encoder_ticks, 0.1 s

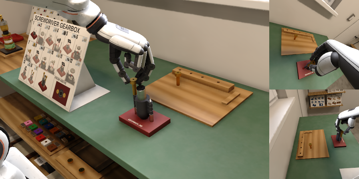R joints -8 -13 126 -53 55 56, 526 -18 152, 1 0 -100, 76 -65 1, 15, tips 21 48 176, 34 84 178, 10 86 179, -15 60 80, -31 60 72. Torso joints 391. Base. Camera -20 -633 566, 58 65 -49, 71 -70 -8
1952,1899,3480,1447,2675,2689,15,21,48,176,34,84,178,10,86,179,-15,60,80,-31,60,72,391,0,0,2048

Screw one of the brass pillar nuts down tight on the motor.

1894,1989,3394,1337,2914,2886,0,23,58,173,33,79,176,9,79,176,-14,60,80,-30,59,72,391,0,0,2048
